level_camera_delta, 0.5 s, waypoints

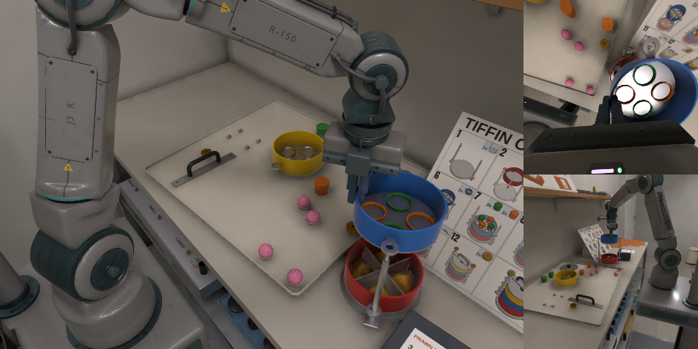R 132 447 470, 0 100 0, 93 0 -38, 3. Base. Camera 668, -3 64 77, 100 5 0

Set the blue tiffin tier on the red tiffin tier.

R500552501499500499497
